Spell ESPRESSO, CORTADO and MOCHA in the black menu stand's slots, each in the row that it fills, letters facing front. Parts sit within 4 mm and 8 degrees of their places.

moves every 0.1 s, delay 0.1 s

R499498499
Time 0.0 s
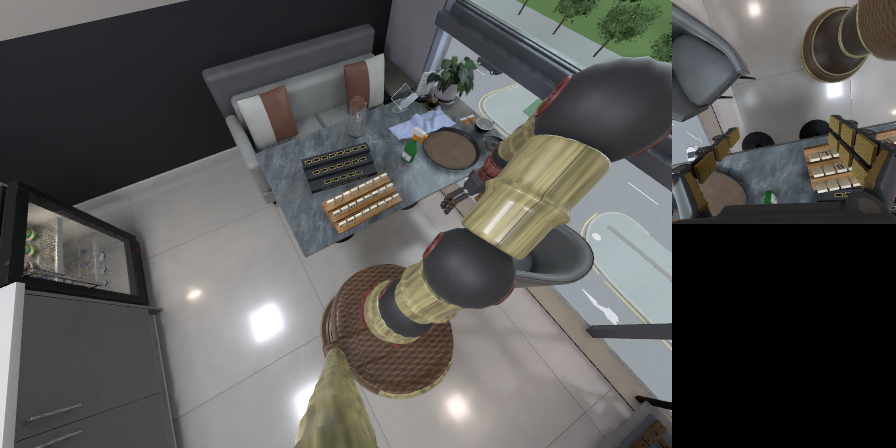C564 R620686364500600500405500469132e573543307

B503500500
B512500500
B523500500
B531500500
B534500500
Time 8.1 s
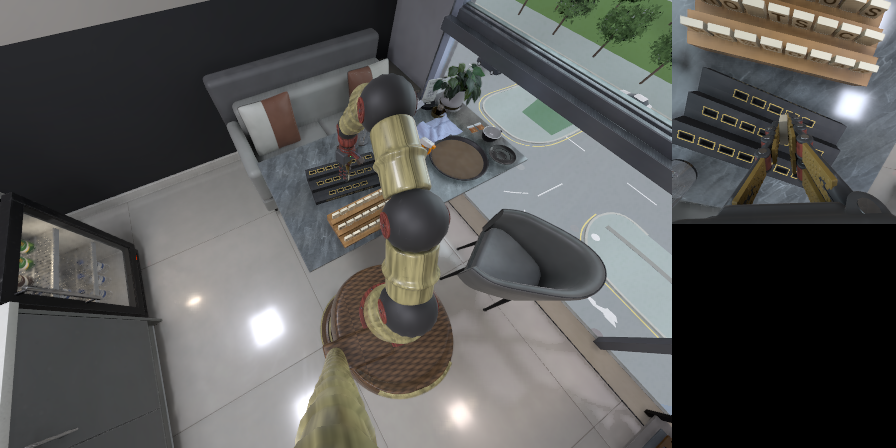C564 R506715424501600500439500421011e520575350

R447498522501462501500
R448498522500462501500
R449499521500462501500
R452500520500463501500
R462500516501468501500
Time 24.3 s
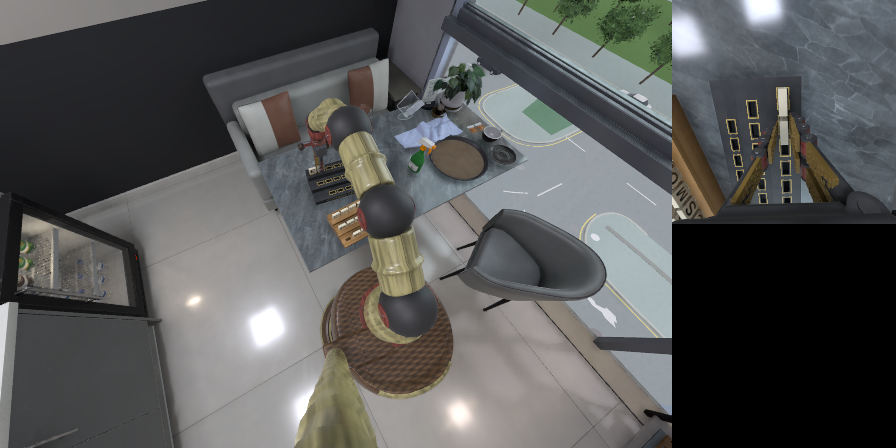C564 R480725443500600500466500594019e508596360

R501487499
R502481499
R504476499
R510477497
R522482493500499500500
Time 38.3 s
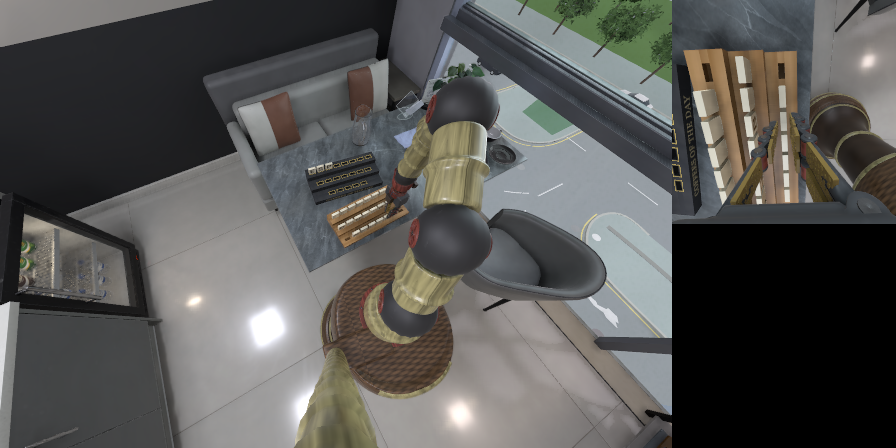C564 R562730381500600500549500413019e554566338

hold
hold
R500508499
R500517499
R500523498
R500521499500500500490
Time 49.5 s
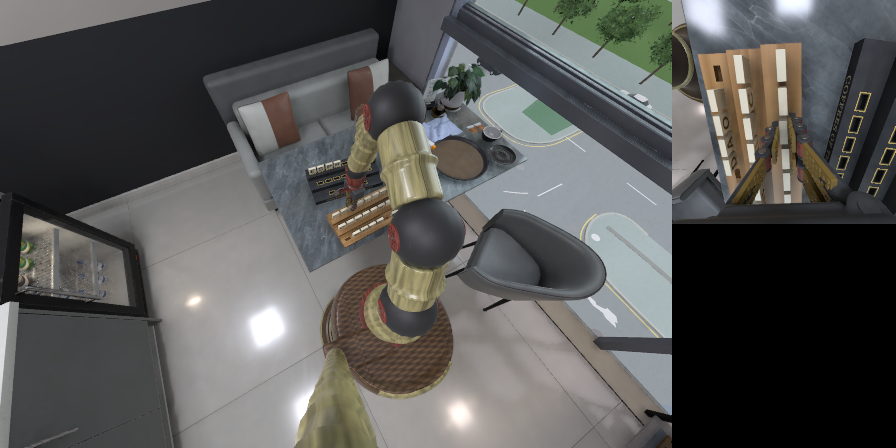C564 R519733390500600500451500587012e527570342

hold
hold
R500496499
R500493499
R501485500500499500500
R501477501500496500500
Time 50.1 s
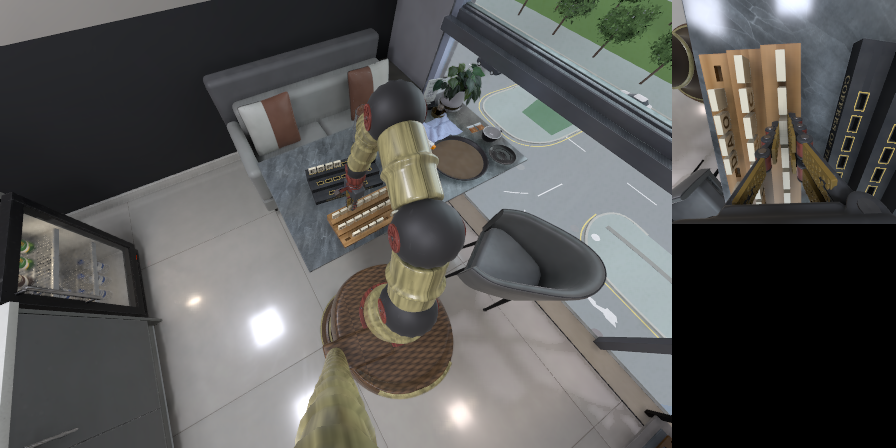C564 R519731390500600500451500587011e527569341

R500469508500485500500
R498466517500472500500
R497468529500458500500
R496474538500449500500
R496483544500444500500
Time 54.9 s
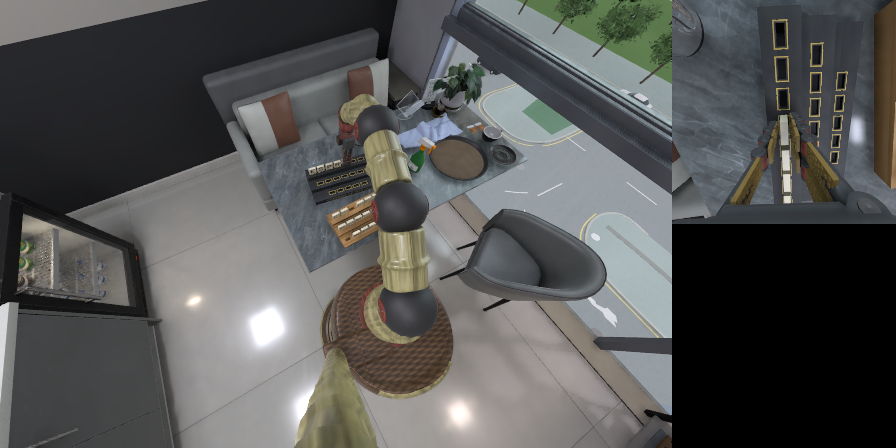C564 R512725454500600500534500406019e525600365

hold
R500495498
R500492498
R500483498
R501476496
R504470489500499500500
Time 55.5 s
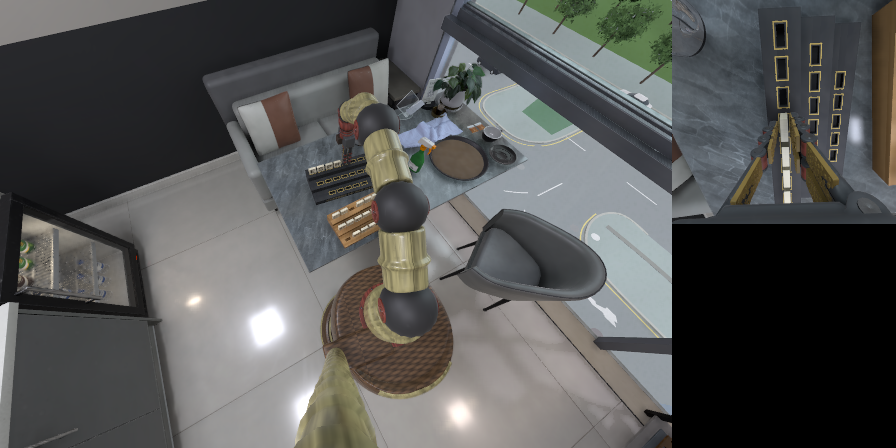C564 R512721454500600501534501406019e525595364

R508471478
R512478465500498500500
R516486453500497500500
R518494445499496500500
R519496444499496500500
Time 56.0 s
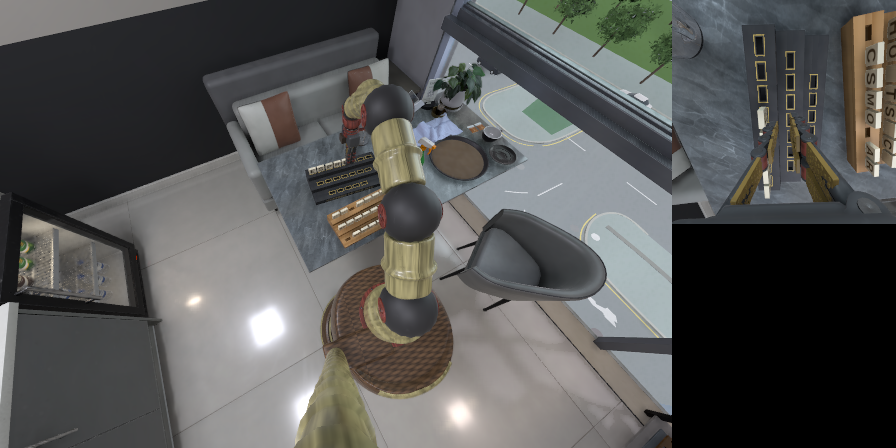C564 R517711438500600501537501407019e529576352

R518499444499496500500
R518500443499496500500
R519502443499496499500
R519505443499496499500
R519511443499496500500
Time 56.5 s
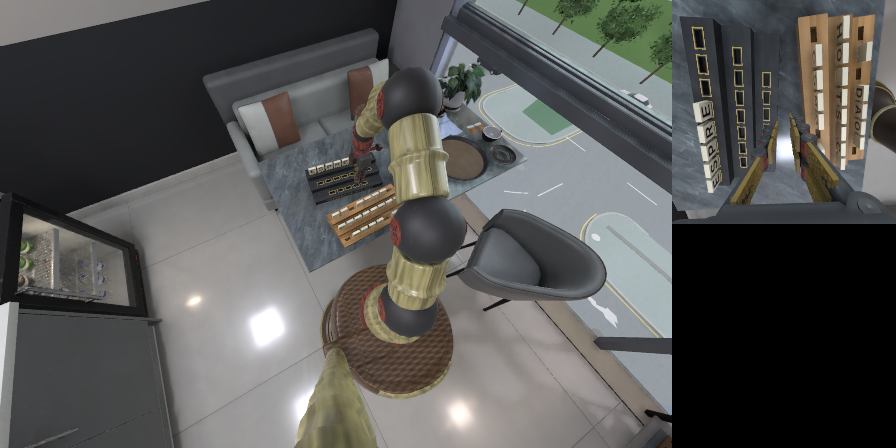C564 R527712410500600501544501410019e534562339

R518517444499496500500
R517521449499497500500
R514521458499497500500
R509519472
R505514485
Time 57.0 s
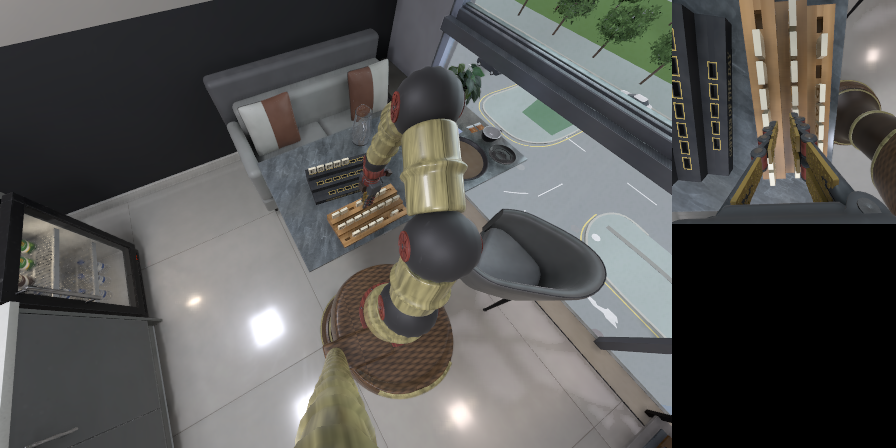C564 R535722385499600501549501413019e537561335

R502508493
R501503498
R500500499
hold
hold
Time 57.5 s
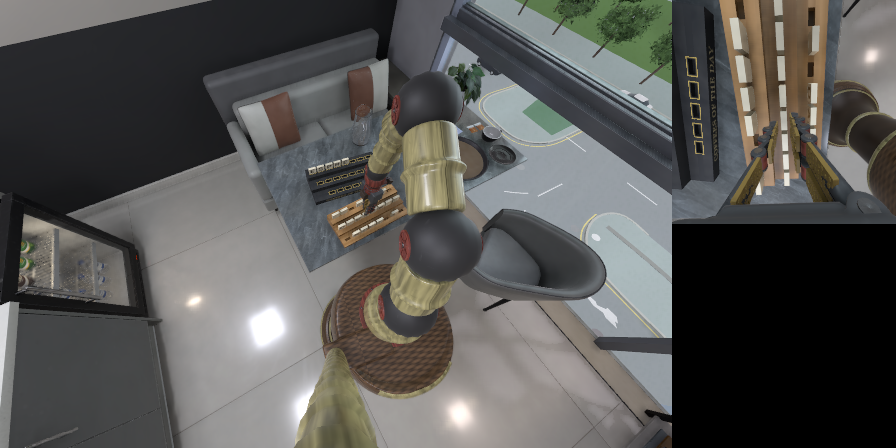C564 R536726383500600500549500413019e538563336

R500508499
R500517500
R500523499
R500522500500500500489
R501516499
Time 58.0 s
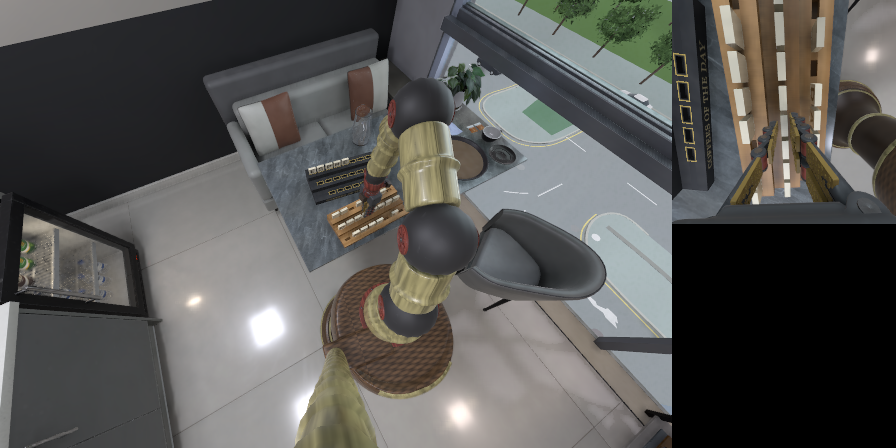C564 R535734383500600500549500413019e537570341

R501509499
hold
hold
R500499499
hold
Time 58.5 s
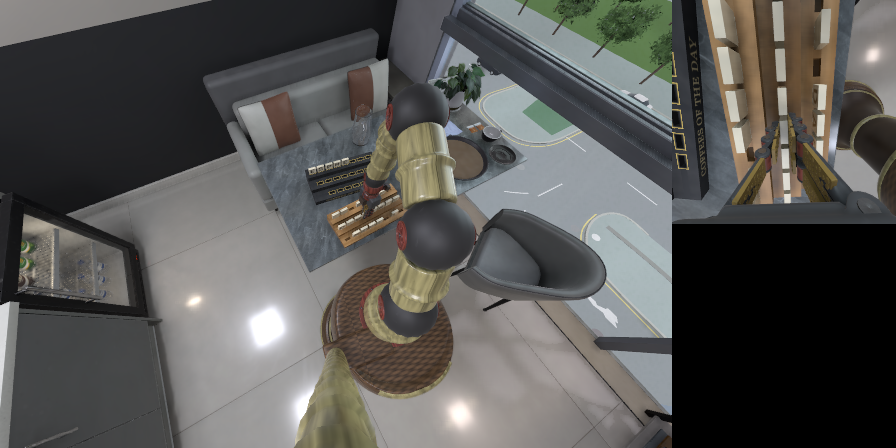C564 R536737383500600500549500413011e537572342

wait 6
R500497500
R500493500
R500482500
R500472501501503500500
R498463508500514500500
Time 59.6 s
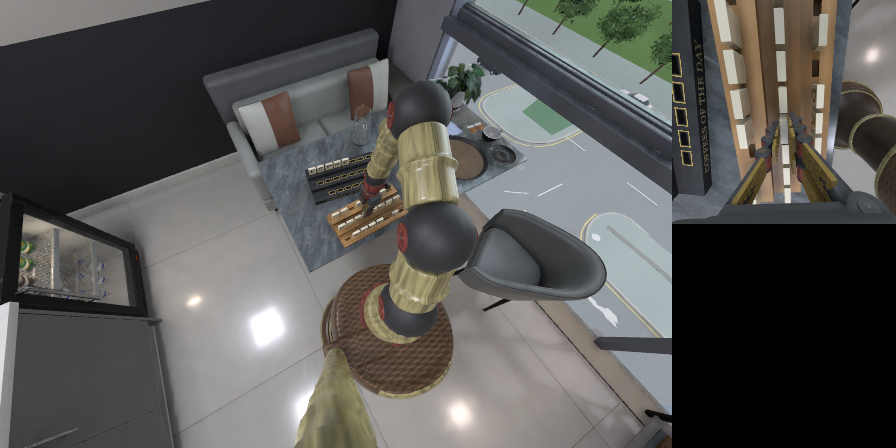C564 R536731383500600500548500412011e538567339

R496459516500528500500
R494457529500541500500
R493458539500551500500
R492462546500555500500
R492469546500556500500
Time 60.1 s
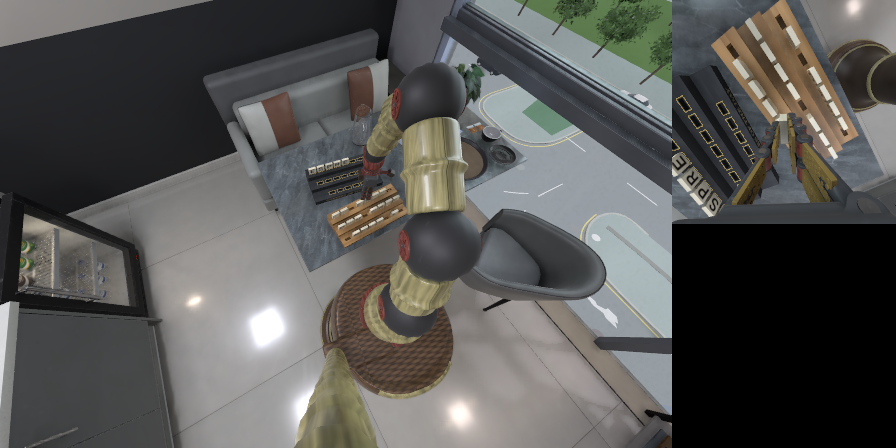C564 R533711399500600501477501403011e536558335

R492481546500556501500
R491489546500557501500
R491496546500557500500
R491498547501556500500
R491499546501556500500
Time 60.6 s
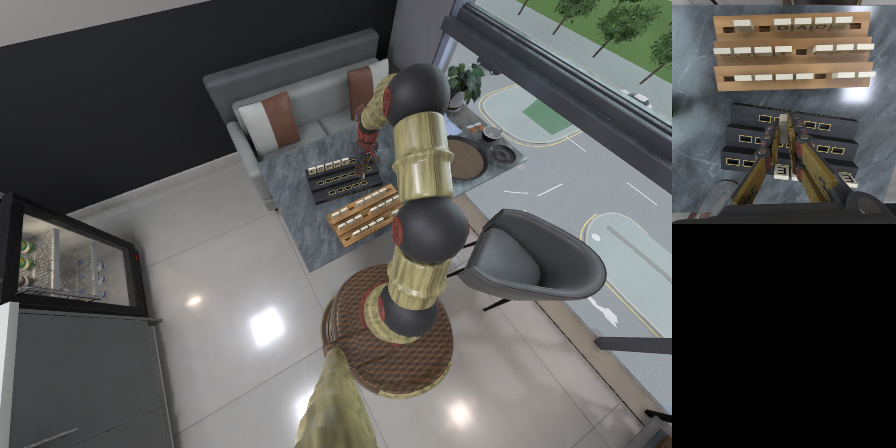C564 R528705423500600500406500467011e534566345

R492499545501556500500
R492500546501556500500
R492503546501556500500
R491508545501557500500
R492513541501555500500
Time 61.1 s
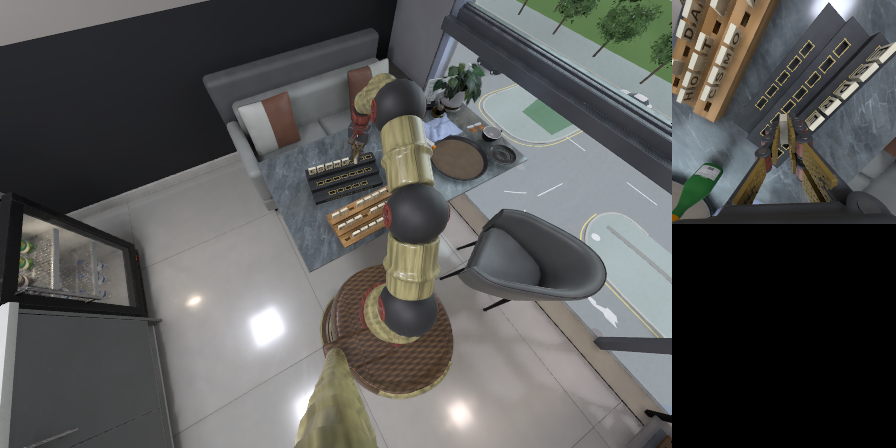C564 R524707447500600500422500562011e532582358

R493516532502547500500
R495516522502537500500
R498513511502522500500
R500510503501509500500
R500505499501502500500
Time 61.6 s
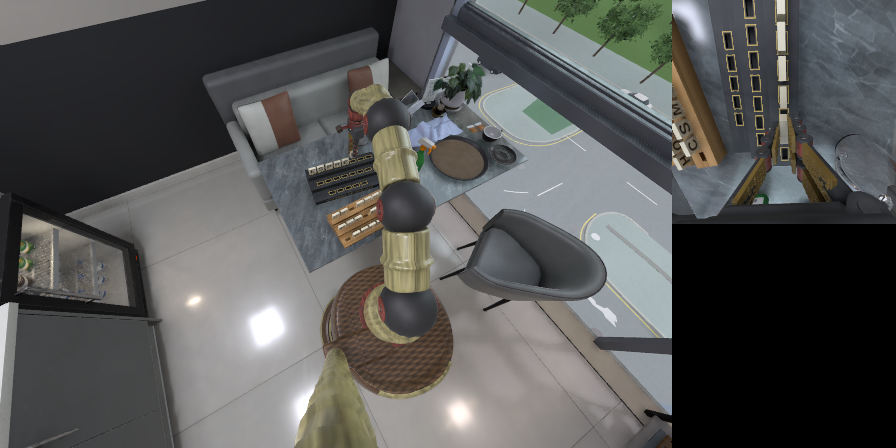C564 R522715458501600500466500594011e531596365

R500503498
hold
hold
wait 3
R499497498
hold
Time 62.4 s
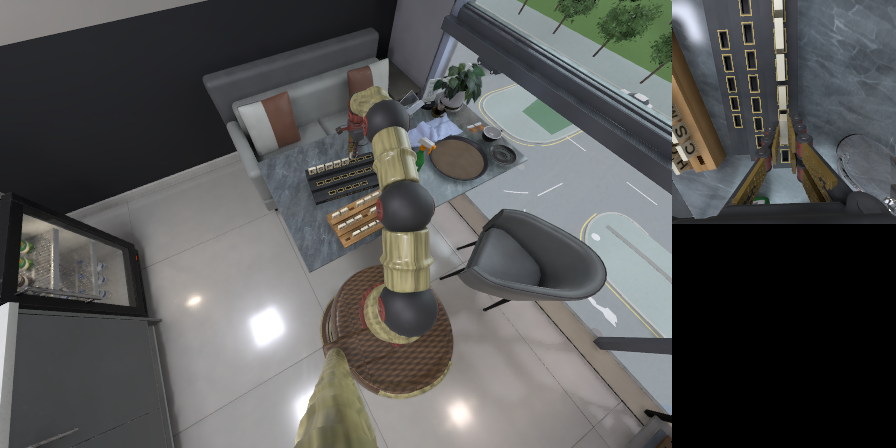C564 R522717458501600501466499594011e530596365

hold
hold
R500504499
R501510499
R501513498
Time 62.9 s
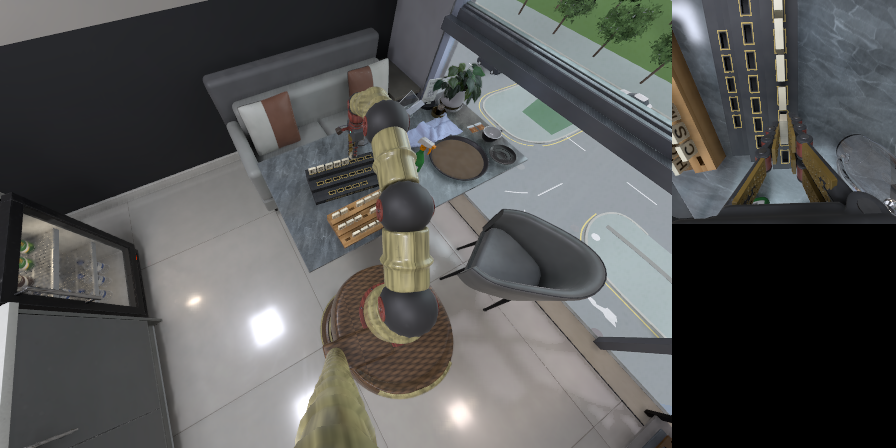C564 R522719458501600501466500594011e530598366

R500510499
R500508499
R500507498
R500506498
R500504499
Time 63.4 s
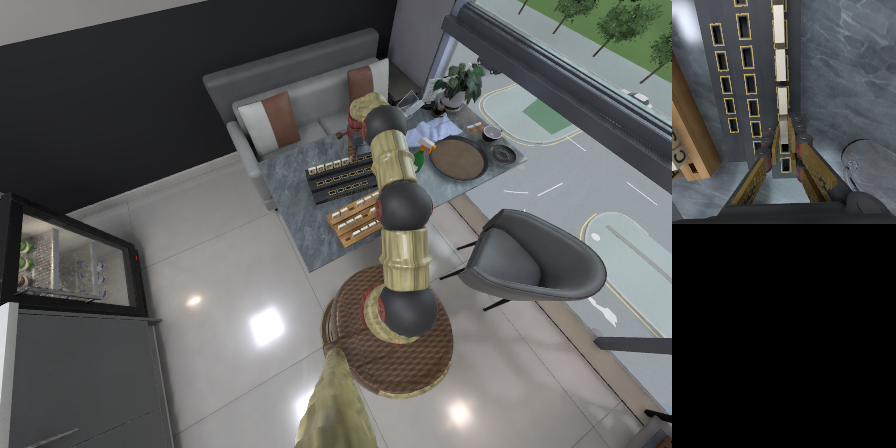C564 R522724458501600501466500594011e530601367

hold
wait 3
R500499499500500500508
hold
hold
hold
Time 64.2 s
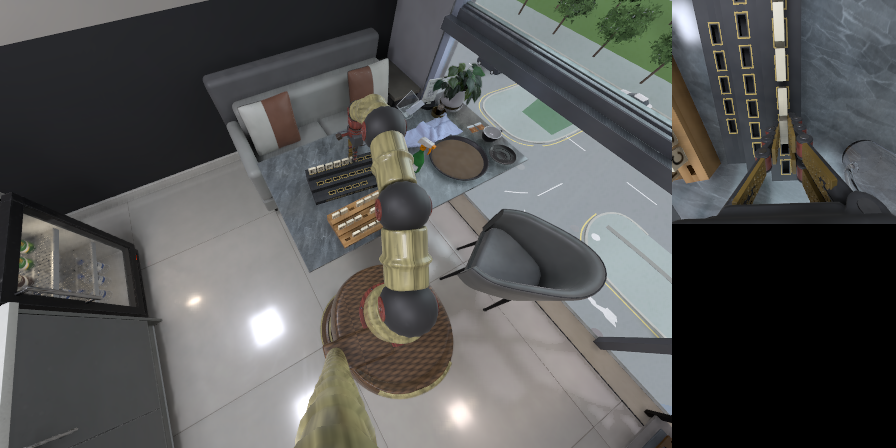C564 R522725458501600500466500594014e530602367

hold
hold
hold
hold
hold
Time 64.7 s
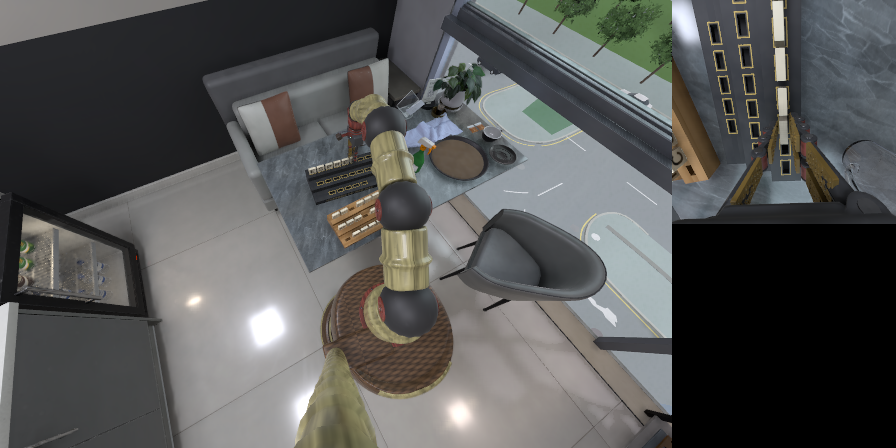C564 R522725458501600501466500594019e530602367

hold
R499495499
R499492499
R500484499
R501478498
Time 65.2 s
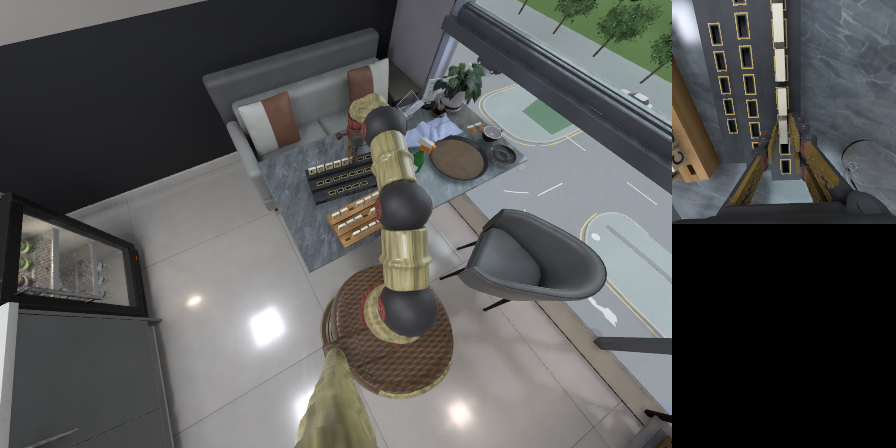C564 R522723458501600501466500594019e530600366

R502475496
R504479490500499500500
R510486478500498500500
R516492465500497500500
R522497454499496500500
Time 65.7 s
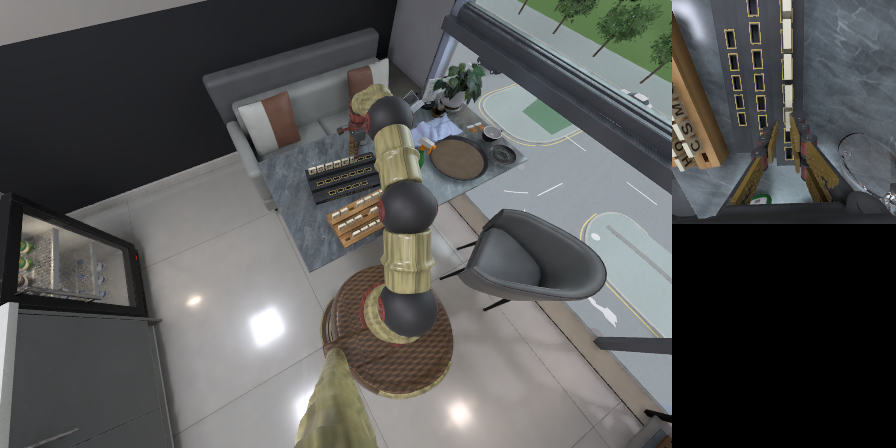C564 R525715452500600501464499593019e533587360

R525497449499495500500
R527499446499495500500
R526499446499495500500
R527502446499495500500
R526504447499495500500
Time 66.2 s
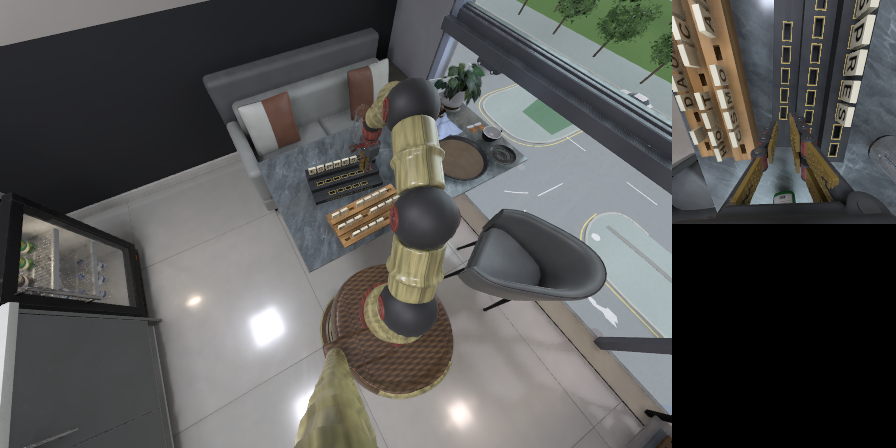C564 R538714426500600501456499590019e540571348

R524508451499496500500
R519509459499496500500
R512510473
R507508486
R503505494
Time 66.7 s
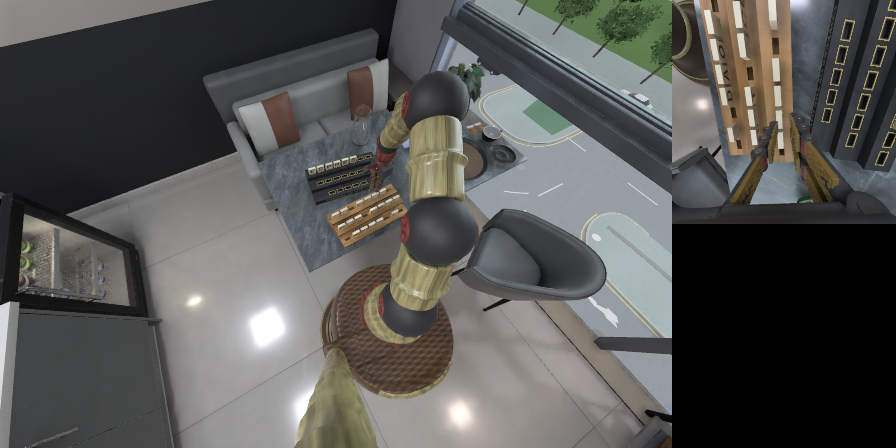C564 R547720407499600501451499587019e544567343

R500502498
R499499499
hold
hold
R500507499
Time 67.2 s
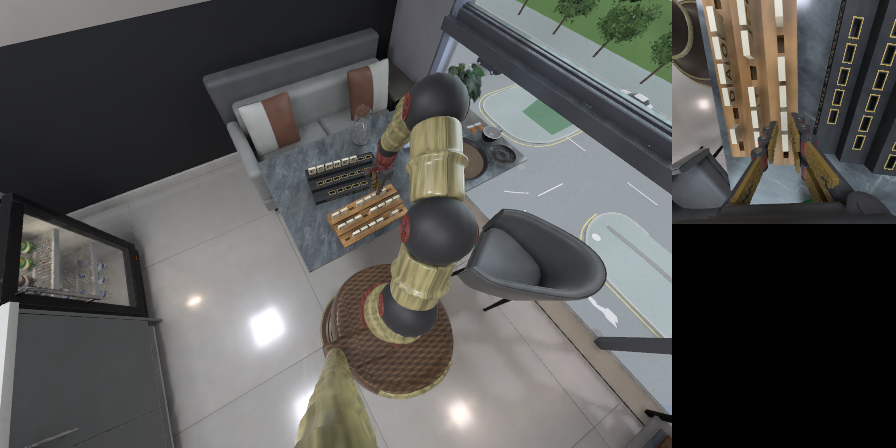C564 R548721406500600500451500587019e545568343

R500517499
R500523499
R499521500500499500490
R499516498
R500509498
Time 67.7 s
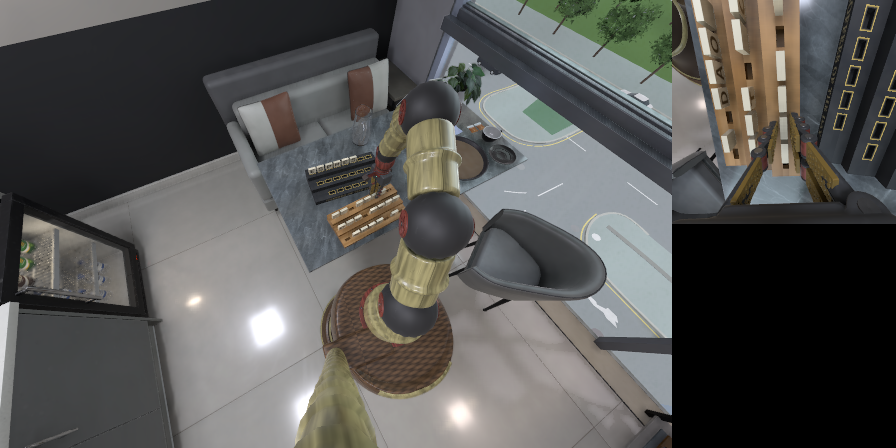C564 R548731406500600499450501587019e545575348

R500503499
hold
hold
hold
R500498499500500500497
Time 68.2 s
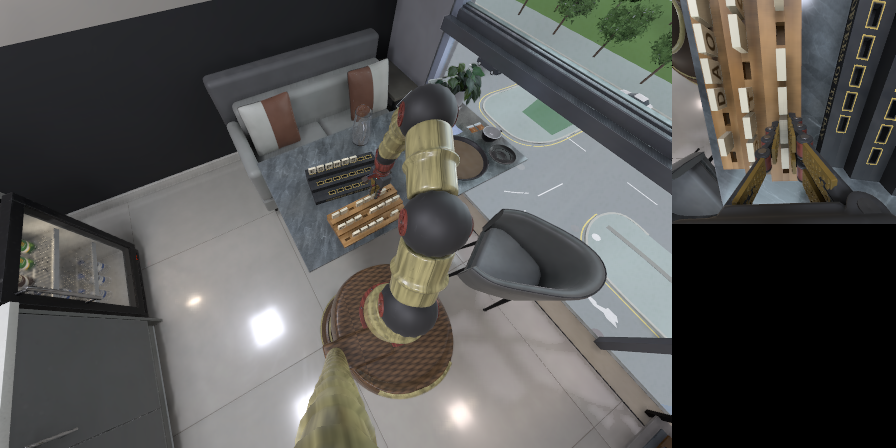C564 R548732406500600500450500587011e545576349

hold
Re498498507
hold
hold
R499496498
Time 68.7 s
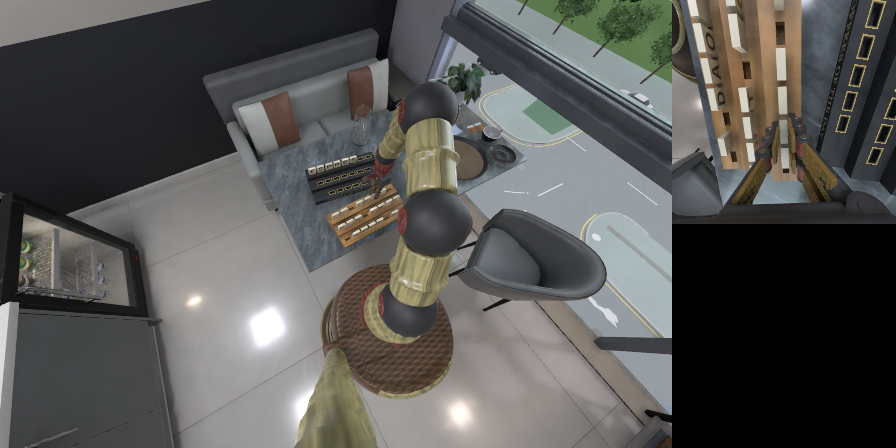C564 R548732406500600500450500587011e545575349

R499493498
R499485499
R499478501500497500500
R498471506501485500500
R496468514501472500500
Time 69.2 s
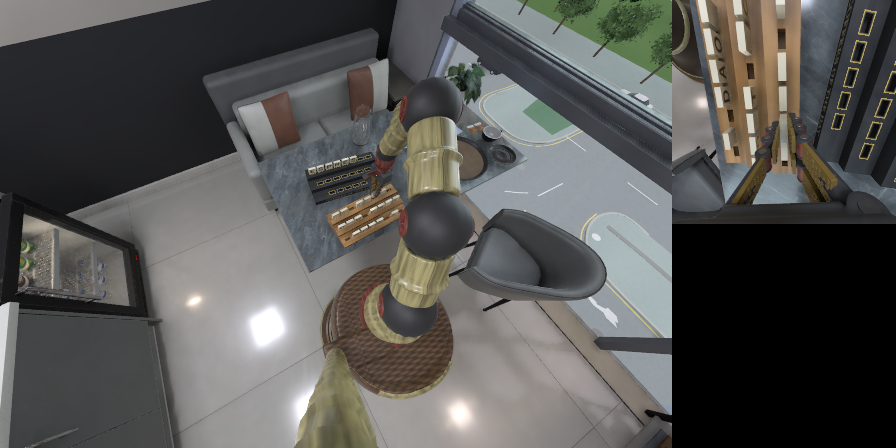C564 R548725407500600500443500582011e544570346

R493471524500458499500
R490477533499449499500
R488487537499444500500
R488493539500443500500
R489497539500443500500
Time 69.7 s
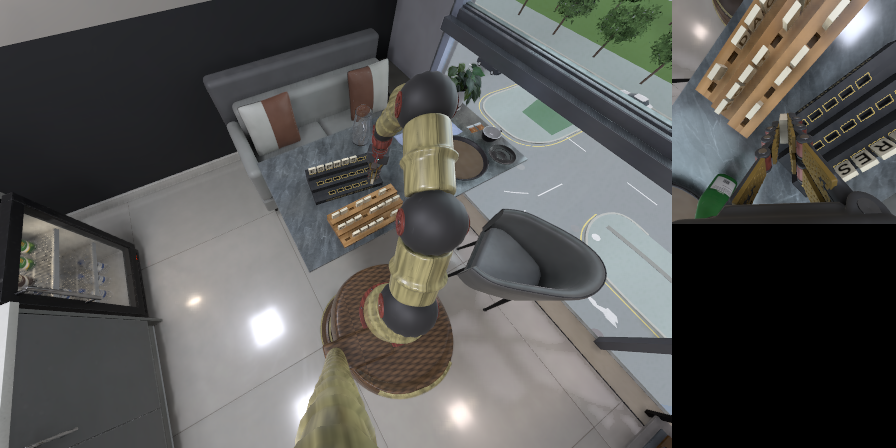C564 R543715424501600499400501508011e541572350

R489497539500443500500
R489498538500442501500
R488498538501442501500
R488498538501443500500
R488498538501443500500
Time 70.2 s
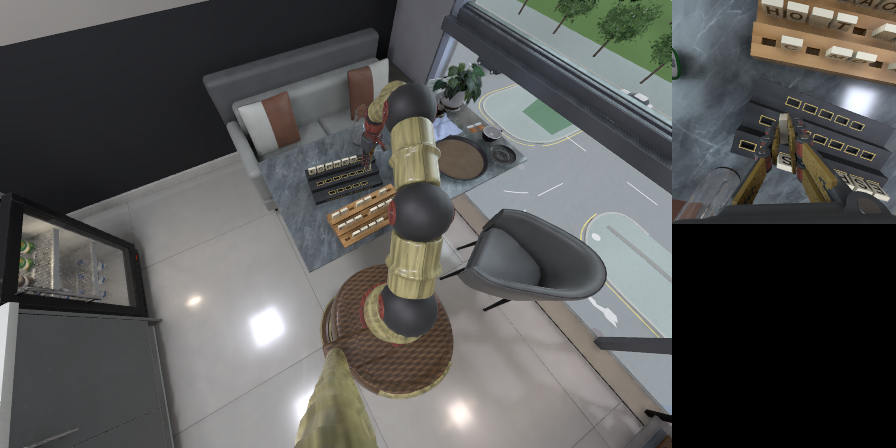C564 R537715444501600499441500419011e538584359

R489499538501443500500
R490500535501444500500
R491500527501452500500
R494500519501462500500
R497499509501478500500
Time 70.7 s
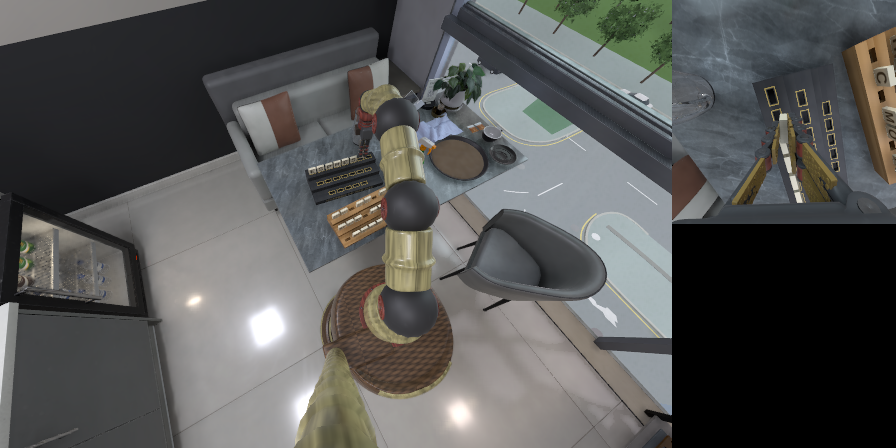C564 R533716460501600500526500403011e536597366

R499499502501491500500
hold
hold
hold
hold
R500505499
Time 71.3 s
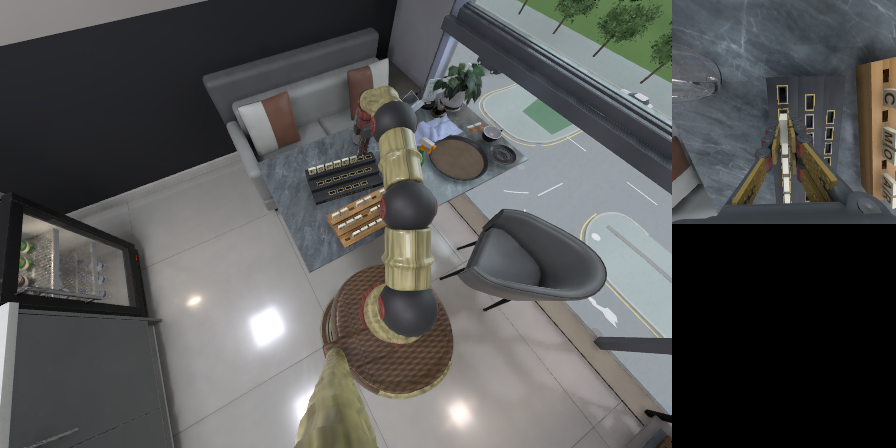C564 R532716461501600501534500406011e536598367

R500511499
R500514499
R500511499
R500509498
R499506498
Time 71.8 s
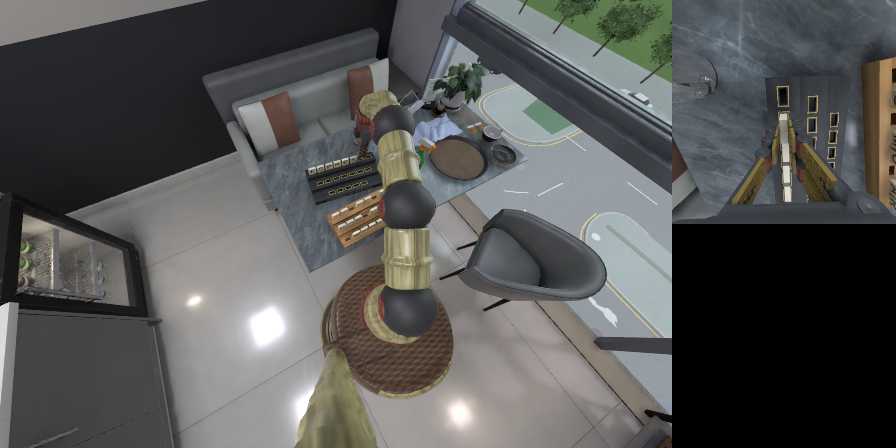C564 R532722461501600501533500406011e536602368

R499505498
R499504499
hold
R500499499
hold
